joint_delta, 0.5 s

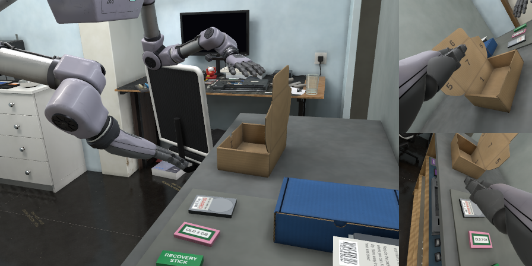R joints -22 66 107 95 -51 -60, 355 -435 951, 2 2 -100, 50 86 3, 30, tips 56 104 74, 30 143 97, 5 153 102, -20 145 97, -44 122 86. L joints -16 23 129 60 -59 -39, 404 190 1011, 27 -33 -90, -58 69 -43, 30, tips 56 -104 74, 30 -143 97, 5 -154 102, -20 -145 97, -44 -122 85. Torso joints 666. Base. Camera 731 -988 1297, -36 87 -34, 93 37 -5

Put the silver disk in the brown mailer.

R501499500499499500566t463387550i496465526m500456523r504467523l504483516 L500500500500500500499t500499500i500500500m500500501l500500500 B500500500
